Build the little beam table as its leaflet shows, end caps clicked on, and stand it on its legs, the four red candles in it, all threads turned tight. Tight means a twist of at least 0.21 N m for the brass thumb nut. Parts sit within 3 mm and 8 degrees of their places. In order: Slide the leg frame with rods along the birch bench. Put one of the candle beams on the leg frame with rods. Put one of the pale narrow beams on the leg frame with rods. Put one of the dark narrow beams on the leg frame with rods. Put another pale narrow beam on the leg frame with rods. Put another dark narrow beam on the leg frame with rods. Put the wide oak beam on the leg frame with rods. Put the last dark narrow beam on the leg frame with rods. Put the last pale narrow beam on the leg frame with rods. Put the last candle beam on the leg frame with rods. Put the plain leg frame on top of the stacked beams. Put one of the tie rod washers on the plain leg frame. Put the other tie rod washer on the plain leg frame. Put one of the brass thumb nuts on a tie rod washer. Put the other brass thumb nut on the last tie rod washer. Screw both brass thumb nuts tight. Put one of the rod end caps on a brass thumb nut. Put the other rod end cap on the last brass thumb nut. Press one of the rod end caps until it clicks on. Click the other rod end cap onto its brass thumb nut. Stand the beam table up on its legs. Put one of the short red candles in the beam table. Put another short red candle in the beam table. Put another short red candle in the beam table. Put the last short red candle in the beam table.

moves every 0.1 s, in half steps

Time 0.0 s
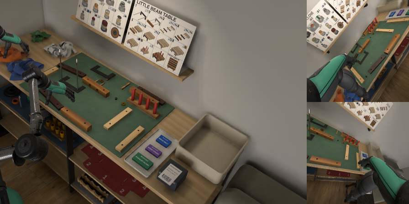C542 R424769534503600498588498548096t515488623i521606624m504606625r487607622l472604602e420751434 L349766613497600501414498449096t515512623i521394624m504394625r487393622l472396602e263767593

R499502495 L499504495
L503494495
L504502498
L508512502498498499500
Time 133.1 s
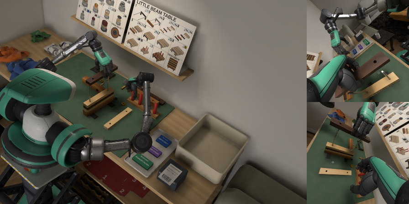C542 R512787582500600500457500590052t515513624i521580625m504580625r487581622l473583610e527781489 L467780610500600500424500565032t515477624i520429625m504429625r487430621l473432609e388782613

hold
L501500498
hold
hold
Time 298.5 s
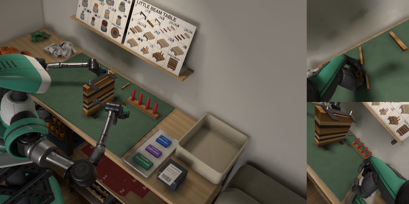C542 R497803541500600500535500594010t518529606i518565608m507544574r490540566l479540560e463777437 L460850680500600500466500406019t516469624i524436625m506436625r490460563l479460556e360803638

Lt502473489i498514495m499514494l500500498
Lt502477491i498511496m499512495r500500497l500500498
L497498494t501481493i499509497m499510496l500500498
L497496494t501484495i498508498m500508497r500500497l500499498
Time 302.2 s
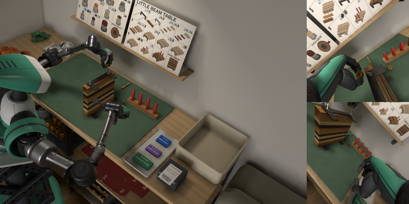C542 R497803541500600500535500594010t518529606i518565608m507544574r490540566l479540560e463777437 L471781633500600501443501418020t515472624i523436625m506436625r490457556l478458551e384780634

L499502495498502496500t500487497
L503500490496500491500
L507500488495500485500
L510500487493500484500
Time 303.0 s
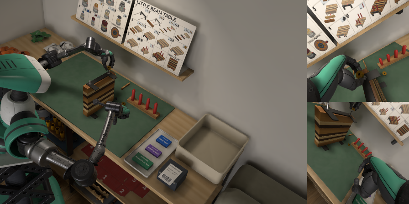C542 R497803541500600500535500594010t518529606i518565608m507544574r490540566l479540560e463777437 L475782630513599496443504418021t515472624i524436625m506437625r490457556l478458551e383784635

L499506495
L498508496
L498510496
L497510498
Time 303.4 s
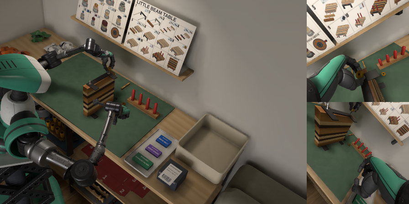C542 R497803541500600500535500594010t518529606i518565608m507544574r490540566l479540560e463777437 L475784629515599496443505418021t515472624i523436625m506436625r490457556l478458551e382785635

hold
L497508498
Lt501488497i499506498
hold
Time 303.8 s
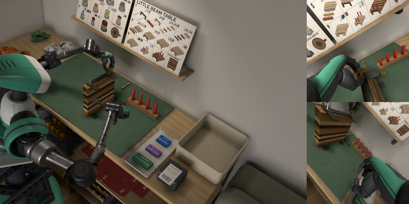C542 R497803541500600500535500594010t518529606i518565608m507544574r490540566l479540560e463777437 L475785630515599495443505418021t515472624i523436625m506437625r490457556l478458551e382785635

hold
L498502496t501487497m500507498
L498506496
L497512498
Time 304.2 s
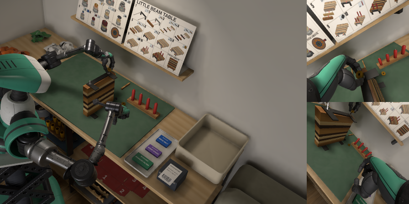C542 R497803541500600500535500594010t518529606i518565608m507544574r490540566l479540560e463777437 L475785629515599496443505418021t515472624i523437625m506437625r490457556l478458551e382785635

L497516498
L497518498498504499500
L497516498500510500500t501488497i499504499m500505498
L496512500500520500500t501489497
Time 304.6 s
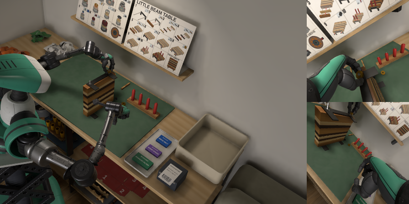C542 R497803541500600500535500594010t518529606i518565608m507544574r490540566l479540560e463777437 L475788630515599495441505420021t515472624i523437625m506437625r490457556l478458551e380787636

L497504498500528500500
L498504499498528499500
L498504499498520499500t499492498i500504499m500504498
L497504498498510499500t500497500i500501500m500501500
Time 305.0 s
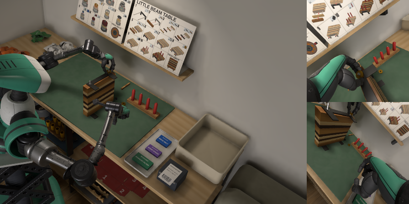C542 R497802541500600500535500594010t518529606i518565608m507544574r490540566l479540560e463777437 L475789630514599493428505431021t516472624i523436625m506437625r490457556l478458551e377789637

Lt500501500i500499500m500499500
Lt500501500i500498500m500499500
L497502498t500502500i500498500m500498500
Lt500502500i500497500m500497500
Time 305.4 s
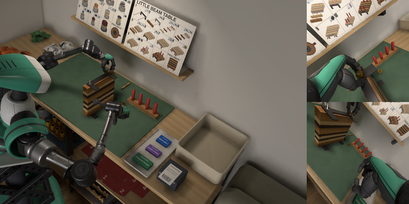C542 R497803541500600500535500594010t518529606i518565608m507544574r490540566l479540560e463777437 L475789630514599492427505432025t516474625i523434625m506435625r490457556l478458551e376789637

Lt500505500i500494500m500493500r500501501l500501501
Lt499507500i500493500m500491500r500501502l500500503
Lt499505500r500502506l500501504
Li500497500r500501504l501503504
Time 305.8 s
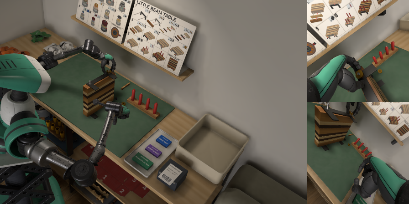C542 R497803541500600500535500594010t518529606i518565608m507544574r490540566l479540560e463777437 L475789630514599492427505432038t515480625i523427625m506427625r490458558l478459554e376789637

Lr500502506l501502505
Lr500501505
hold
Ll500500502
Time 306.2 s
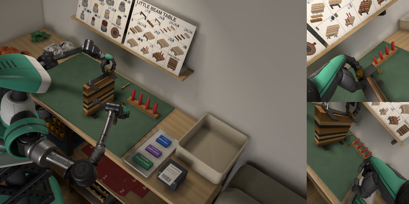C542 R497803541500600500535500594010t518529606i518565608m507544574r490540566l479540560e463777437 L475789630514599492427505432040t515481625i523426625m506425625r490460565l479461558e376789637

Lr500500501
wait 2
R497486498 L497488498
R497468498 L497472498
R497440498 L498454496502500501500
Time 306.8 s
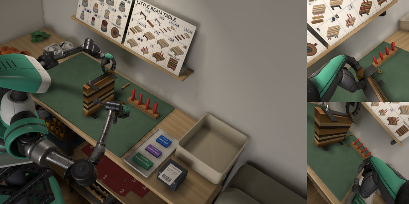C542 R497800541500600500535500594010t518529606i518565608m507544574r490540566l479540560e463776437 L475787630514599492427505431040t515481625i523426625m506425625r490460566l478461560e377788637

R496420500 L499448495502502504500
R496414500 L499464495506500513500
R497424498 L499486495509500519500
R497446498e519482551 L499496495509500519500
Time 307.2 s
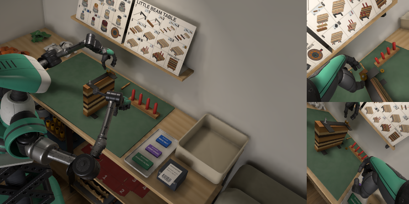C542 R497785541500600500535500594010t518529606i518565608m507544574r490540566l479540560e465771441 L475780630506600497427502432040t515481625i523426625m506425625r490460566l478461560e383782634

R497464498e516486544 L498494496507500511500
L498496496
hold
hold
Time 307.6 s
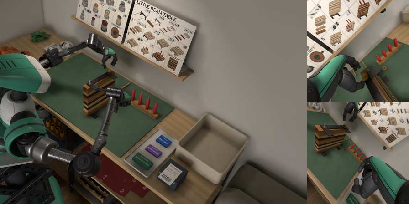C542 R497780541500600500535500594010t518529606i518565608m507544574r490540566l479540560e465769442 L475779630501600500427501432040t515481625i523426625m506425625r490460566l478461560e385780633

hold
R497498498
B500499502
B500495509
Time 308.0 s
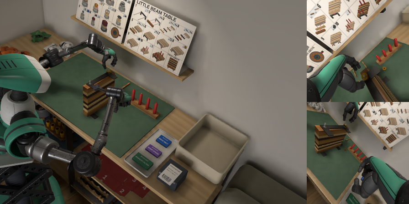C542 R497780542500600500535500594010t518529606i518565608m507544574r490540566l479540560e465769443 L475779630501600500427501431040t515481625i523426625m506425625r490460566l478461560e385780633

L495500497499500502500 B500490520
B501484532
B501478542
L493496491 B502473552
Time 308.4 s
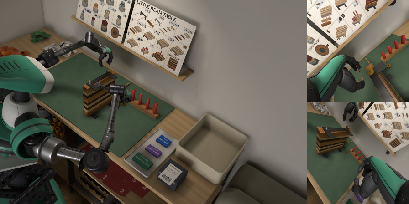C542 R498781549500600499526501597010t518529606i518565608m507544574r490540566l479540560e473769445 L467780635499600500434499425040t515481625i523426625m506425625r490460566l478461560e378779630

B502469561
B503465568
L496494484 B504462574
L501494479502506497500 B505459580
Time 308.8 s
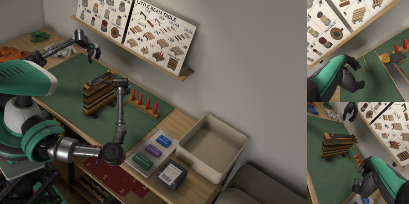C542 R496780562500600500507500600010t518529606i518565608m507544574r490540566l479540560e490769455 L449779641499600499451499413040t515481625i523426625m506425625r490460566l478461560e364779620

L504494477 B505458584
B505456587
B505456587
R493496496502498501500 L501494482 B504456587
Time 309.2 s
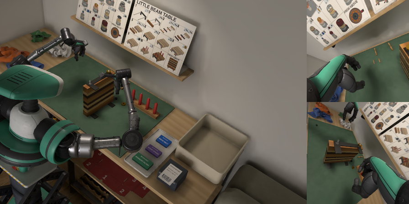C542 R491780579500600500483500599010t518529606i518565608m507544574r490540566l479540560e511769473 L426779644500600500472500404040t515481625i523426625m506425625r490460566l478461560e348780604

B503457584
R493498496 B503459581
B503462575
L505496487503506499500 B503465569
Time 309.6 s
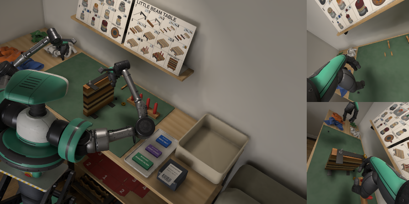C542 R482780592500600500461500592010t518529606i518565608m507544574r490540566l479540560e525769494 L406779641500600500494500400040t515481625i523426625m506425625r490460566l478461560e338780585

B502469561
R502500504 L505500499 B501474552
L502508515497498498500 B499479541
R506510522 L500516528496496500500 B498486529
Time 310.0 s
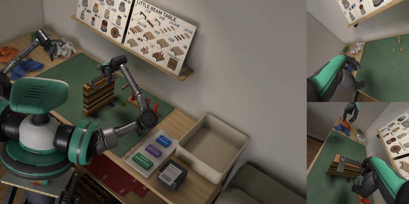C542 R474778596500600501447499585010t518529606i518565608m507544574r490540566l479540560e532769514 L392777633501600502507502400040t515481625i523426625m506425625r490460566l478461560e336779572

L503520534 B498495514
R501514531 B501499507
L488516523
R499500502
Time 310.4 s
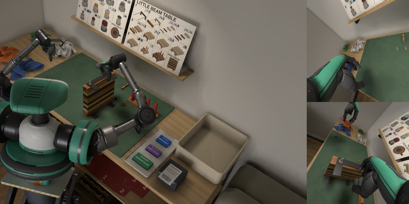C542 R473781602500600499447500584010t518529606i518565608m507544574r490540566l479540560e530770519 L390780638500600499509499400040t515481625i523426625m506425625r490460566l478461560e337779570

hold
hold
R503500499
hold
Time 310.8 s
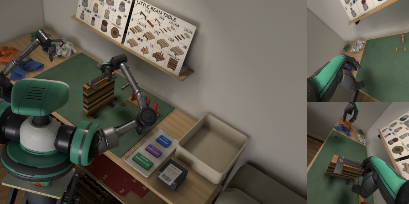C542 R474780600499600500446500584010t518529606i518565608m507544574r490540566l479540560e530770519 L391779636500600500509500400040t515481625i523426625m506425625r490460566l478461560e337779570

hold
hold
hold
hold
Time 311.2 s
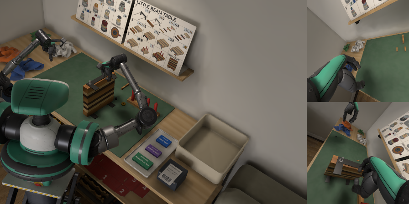C542 R474780601499600500446500584010t518529606i518565608m507544574r490540566l479540560e531770519 L391779637500600500510500400040t515481625i523426625m506425625r490460566l478461560e337779570

Rt500500501i500501501
Rt500494508i499508510m499500510
Rt501481516i501523517m498511532
Rt498467516i501531515m499540547
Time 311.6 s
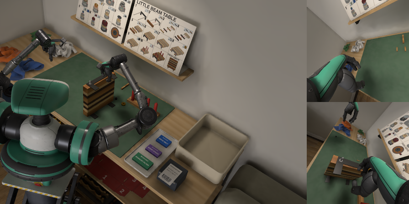C542 R474780601499600500446500584031t518518619i517581623m505547596r490540566l479540560e531770519 L391779637500600500510500400040t515481625i523426625m506425625r490460566l478461560e337779570

Rt500468509i504528506m500554540
Rt498478501i506515500m502550519
Rt498490499i505509498m502530503
Rt498495499
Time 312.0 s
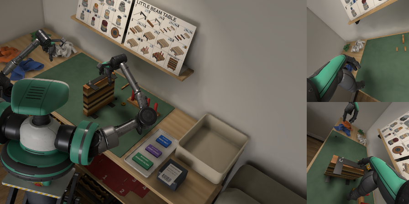C542 R474780601499600500446500584096t516490623i523604625m506603626r490540566l479540560e531770519 L391779637500600500510500400040t515481625i523426625m506425625r490460566l478461560e337779570

hold
Rm500502500
Rt500499500
hold
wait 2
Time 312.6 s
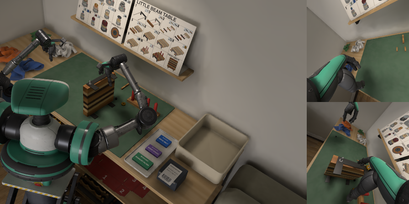C542 R474780601499600500446500584096t515488623i524606624m507607625r490540566l479540560e531770519 L391779637500600500510500400040t515481625i523426625m506425625r490460566l478461560e337779570

R511506497t500505501i500491501m500495500
R529514494t500511501i500485501m500489500
R557530487t500514501i500485501m500488500
R577544483t500512501i500488500m500488500
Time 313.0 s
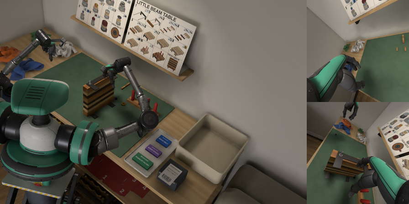C542 R481784599500600500446500584080t515498624i524590625m507595625r490540566l479540560e533772516 L391779637500600500510500400040t515481625i523426625m506425625r490460566l478461560e337779570

R589562487500498500500i500488500m500488500
R590574497500494500500i500488500m500488500
R580586515500490500500t499501498i500495500m500488500
R568596531500488500500t500507499i500495500m500494500e505524487
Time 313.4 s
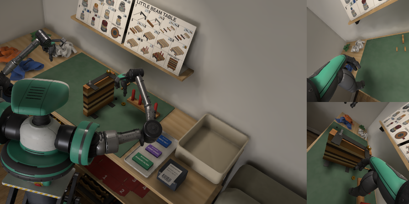C542 R498800599499600500442500582061t515504625i524579625m507581625r490540566l479540560e538778506 L391779637500600500510500400040t515481625i523426625m506425625r490460566l478461560e337779570

R552602545500490500500t500510500m500495500
R542602555500492500500t500511500m500496500
R528602563501492498500t500501500i500498500
R519596567501494498500t500505499i500496499m500495499r500500498l500500498
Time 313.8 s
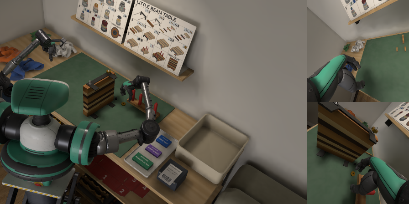C542 R506820611500600500437500578048t515513625i524576625m507576625r490540566l479540560e536784511 L391779637500600500510500400040t515481625i523426625m506425625r490460566l478461560e337779570

R508584561t500503500i501500500m500499500r500500501l500499500
R503566550i500499500m500499500r499500500
R500544535i500502500m500502500r500500501
R500526523i500501500
